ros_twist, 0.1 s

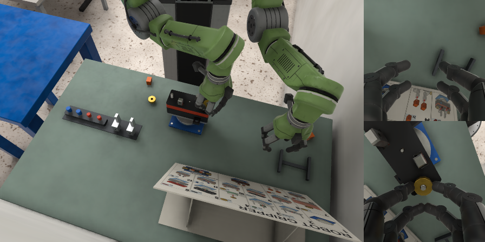R 344 68 927, 0 0 -100, -72 70 0, 22, tips 18 -20 147, 18 18 146, -18 6 142, -18 -6 142. L 455 264 910, 0 0 -100, 0 100 0, 42, tips 18 29 146, 18 -29 147, -18 -29 146, -18 29 146. Base. Camera 770 -7 1603, -48 -2 -88, -4 100 -1

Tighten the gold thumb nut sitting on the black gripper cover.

right_twist: {linear: {x: 0.014, y: -0.023, z: 0.001}, angular: {x: 0.00, y: 0.00, z: -1.75}}
right_gripper: {position: 0.008}
right_thumb: {thumb_x: 0.000, thumb_y: 0.000, thumb_z: 0.000}
right_index: {index_x: 0.000, index_y: 0.011, index_z: 0.006}
right_middle: {middle_x: 0.000, middle_y: 0.013, middle_z: 0.003}
right_ring: {ring_x: 0.000, ring_y: -0.013, ring_z: 0.007}
left_twist: {linear: {x: 0.000, y: 0.000, z: 0.000}, angular: {x: 0.00, y: 0.00, z: 0.00}}
left_gripper: {position: 0.042}
left_thumb: {thumb_x: 0.000, thumb_y: 0.000, thumb_z: 0.000}
left_index: {index_x: 0.000, index_y: 0.000, index_z: 0.000}
left_middle: {middle_x: 0.000, middle_y: 0.000, middle_z: 0.000}
left_ring: {ring_x: 0.000, ring_y: 0.000, ring_z: 0.000}
cmd_vel: {linear: {x: 0.000, y: 0.000}, angular: {z: 0.00}}
